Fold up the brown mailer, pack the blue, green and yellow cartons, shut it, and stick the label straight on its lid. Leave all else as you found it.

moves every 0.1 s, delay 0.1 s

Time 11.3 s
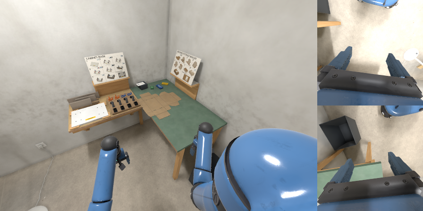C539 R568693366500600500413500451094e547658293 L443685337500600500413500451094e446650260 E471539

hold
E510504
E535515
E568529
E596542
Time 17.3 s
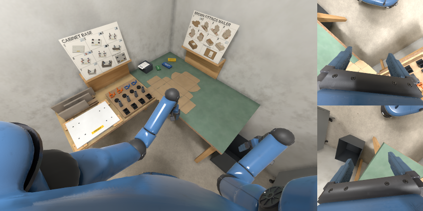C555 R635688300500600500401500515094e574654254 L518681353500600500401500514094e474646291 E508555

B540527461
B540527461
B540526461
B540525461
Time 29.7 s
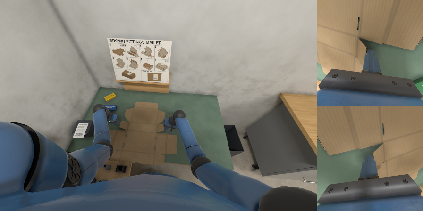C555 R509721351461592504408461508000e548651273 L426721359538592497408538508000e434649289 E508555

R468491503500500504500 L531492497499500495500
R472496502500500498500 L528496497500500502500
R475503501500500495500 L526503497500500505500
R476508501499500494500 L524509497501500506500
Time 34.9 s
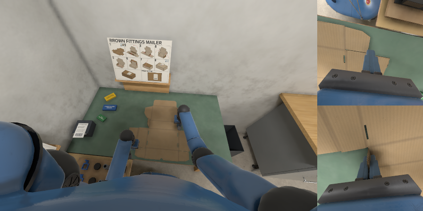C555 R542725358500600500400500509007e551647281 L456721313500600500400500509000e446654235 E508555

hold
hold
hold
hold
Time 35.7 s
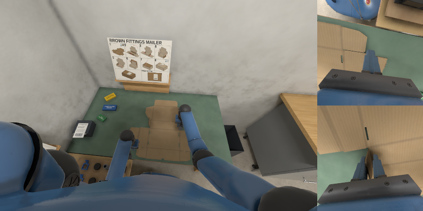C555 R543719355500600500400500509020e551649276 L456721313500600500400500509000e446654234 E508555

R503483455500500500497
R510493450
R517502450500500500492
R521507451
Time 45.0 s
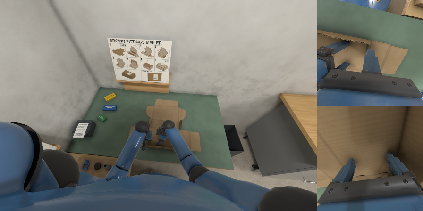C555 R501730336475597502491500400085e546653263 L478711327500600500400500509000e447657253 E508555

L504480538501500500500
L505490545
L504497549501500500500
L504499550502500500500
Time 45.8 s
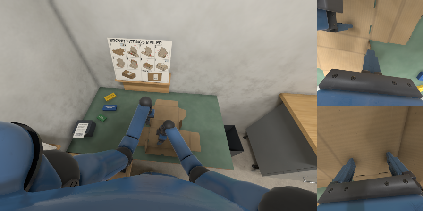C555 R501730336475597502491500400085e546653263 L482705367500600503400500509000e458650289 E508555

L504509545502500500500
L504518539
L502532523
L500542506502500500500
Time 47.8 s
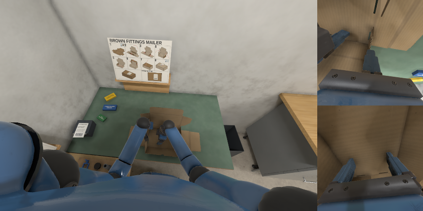C555 R501730336475597502491500400085e546653264 L480713351504594535400501509000e449657256 E508555

hold
R506493496
R512479494501503501497
R514468496503516502500 L500503500
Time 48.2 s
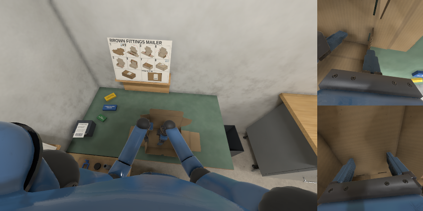C555 R504726334474597503490500401086e548654259 L480713350504594534400501509000e449657255 E508555

R514465496504528503493
R515466496505533504500
R517468497505534505489
R522472495504535505500
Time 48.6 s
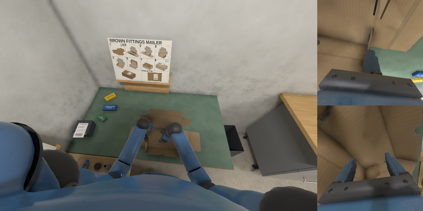C555 R510711332475594522446505416075e554657245 L480713351504594535400501509000e449657256 E508555

R527477492504535504497
R531485490505534504500
R534491489505534504496
R536496488505535504500
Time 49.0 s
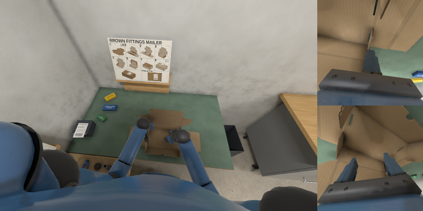C555 R524704328485591539411505455068e559656230 L480713350504594534400501509000e449657256 E508555

R536501487505534504496
R532510486505534504500
R526519487505532503500
R516527489503520502500
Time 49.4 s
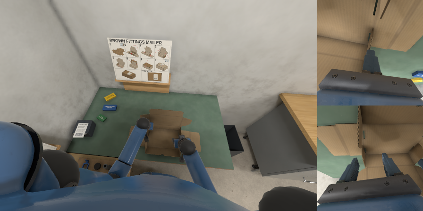C555 R538708322503587549400501505064e564654218 L480713350504594535400501509000e449657256 E508555

R507534491501507501500
R502540495
R500541499
R500526508
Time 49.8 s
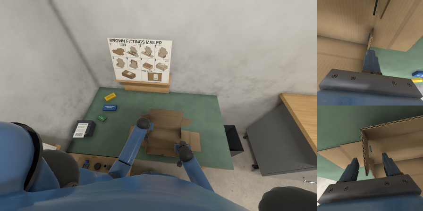C555 R539725320506587550401500511064e564654218 L480713350504594534400501509000e449657256 E508555

R502508516
R502500523500500500500
R503502527501500500500
R503504528502500499500
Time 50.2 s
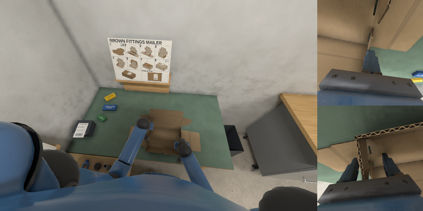C555 R540726329505586551401500511064e560655226 L480713351504594535400501509000e449657256 E508555

R504507526504500499500
R503509523505500500500
R503510518504500499460
R502509509503500499460
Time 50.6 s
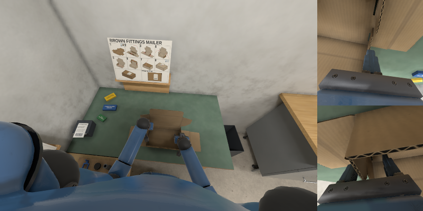C555 R541728339506584554401500511064e557656233 L480713350504594535400501509000e449657256 E508555

R501506502502501500460
hold
R501504498501500500460
R501504498501500499464
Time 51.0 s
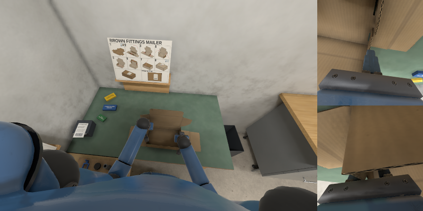C555 R541728340506584555401500511024e557656234 L480713350504594535400501509000e449657256 E508555

hold
hold
hold
hold
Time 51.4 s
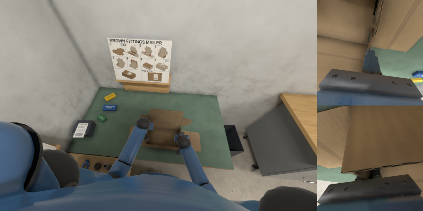C555 R541728340506584555401500511007e557656234 L480713350504594535400501509000e449657256 E508555

L500501500
L499491496
L496481492499500501500
L481485490496501501500
L464496490492501501500
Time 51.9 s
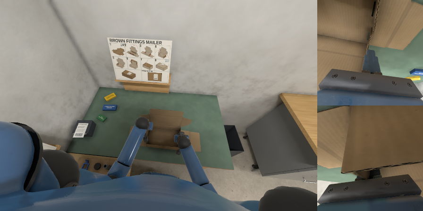C555 R541728340506584555401500511007e557656234 L476708347503595532400500509000e448657253 E508555

L457502491491500501500
L457505492491500501500
L458511494491501501500
L459517497491501501500
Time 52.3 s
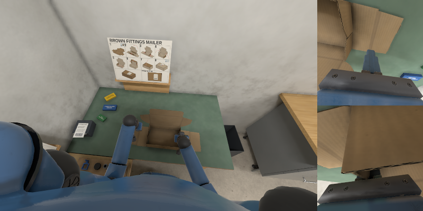C555 R541728340506584555401500511007e557656234 L457710343503598519401501510000e449657253 E508555

L461522499491500502500
L464525501491500502500
L469523502491500502500
L475519501491500502500
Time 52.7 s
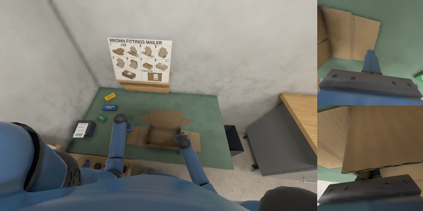C555 R541728340506584555401500511007e557656234 L442720343501600505401501511000e448657261 E508555

L486510500
L496503500
L500500500500500500500
hold
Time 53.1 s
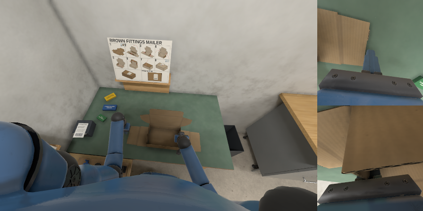C555 R541728340506583555401500511007e557656234 L438723343500600500401500511000e448656264 E508555

L500502501
L500514500
L500524500499501501500
L500521500
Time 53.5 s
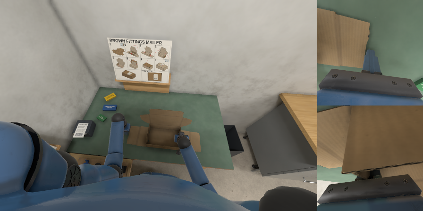C555 R541728340506583555401500511007e557656234 L438729343500600499401500511000e448656266 E508555

L501512500500500500500
L503505500
L505503499
L507502499
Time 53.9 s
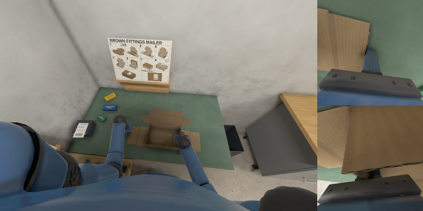C555 R542728340506583555401500511007e557656234 L438732344500600500401500511000e448656266 E508555

L509501499
L507499499
L506495499
L505489499
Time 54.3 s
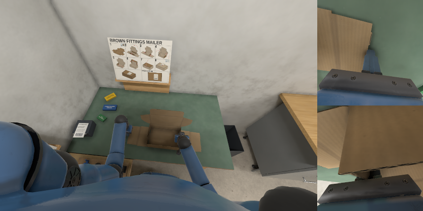C555 R542728340506583555401500512007e558656233 L440731343499600500401499511000e448656265 E508555

L506484499500500497500
L508483499499500491500
L511483499498500484500
L513485499497500481500
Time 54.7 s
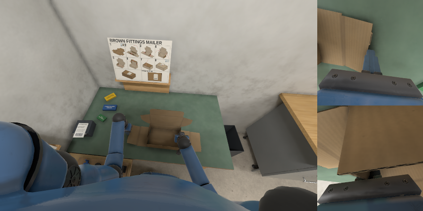C555 R542728340506583555401500512007e557656234 L442723343511599499401511511000e447656265 E508555

L514489499497501480500
L514494499498500480500
L514497499498500480500
L515500498497500480500
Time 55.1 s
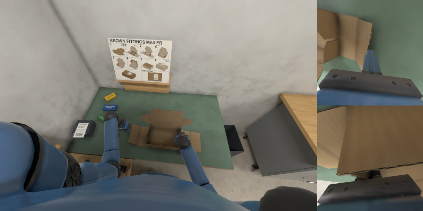C555 R542728340506583555401500512007e558656234 L446719343538592496408539510000e445656269 E508555

L516503498497500480500
L516506498497500480500
L513504500498500481500
L511509499499500483500
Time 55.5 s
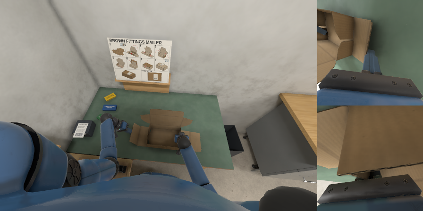C555 R542728340507583555401500512007e557656233 L452720342564577492424564509000e442655274 E508555

L511516499499500487500
L510520499499500493500
L509519499
L509504498
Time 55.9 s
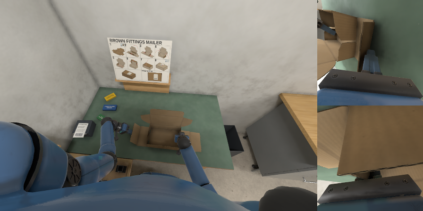C555 R542728340506583555401500512007e558656233 L456728341573568492432573508000e440653280 E508555

L509488499500500500512
L510482498500500501500
L510481498500500502532
L511481499500500502500
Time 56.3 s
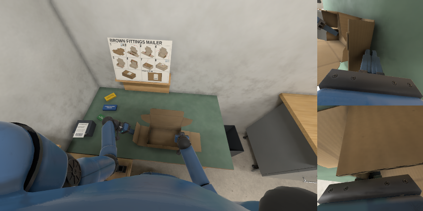C555 R542728340507583556401500512007e558656233 L459721341572569492431572508019e442654275 E508555

L513482499500500502529
L516484499
L520486498500500500515
L524488498
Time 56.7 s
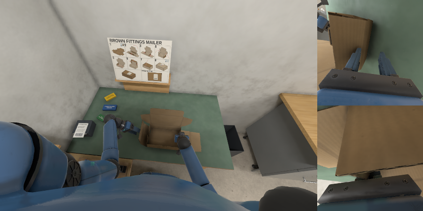C555 R542728340507583556401500512007e557656233 L465714340570571492430571508060e445656270 E508555

L528491497
L531498497500500499500
L532505497499500499503
L527509498500500501500
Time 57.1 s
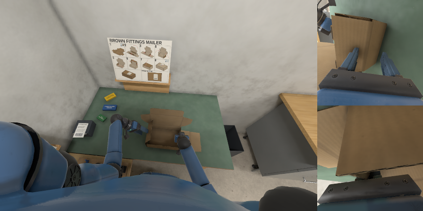C555 R542728340507583556401500512007e557656234 L478713339571570492430571507062e447656266 E508555

L521510498501500505500
L516512498503499511500
L511514499505498516491
L505516500506497518500
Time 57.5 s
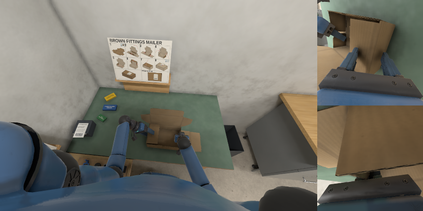C555 R542728340507583556401500512007e557656233 L486717338559580496420560509063e449657262 E508555

L500516501507497517480
L497515503508497517500
L495514503509497516477
L496514504510497515500
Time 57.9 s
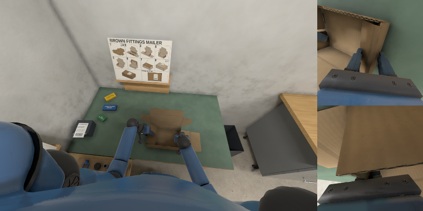C555 R542728340507583556401500512007e557656234 L484723339536593509407535511033e449657256 E508555

L498513504511497513490
L496509504512498512488
L495509505513498512490
L492510506515498511500
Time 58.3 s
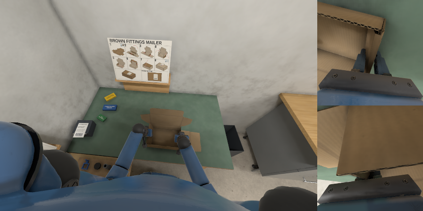C555 R541728341507583556401500512007e557656235 L483725341517595527402514511026e446657251 E508555

L491512505515499510500
L492514504512499509500
L492516503509498508500
L493517502505498506500
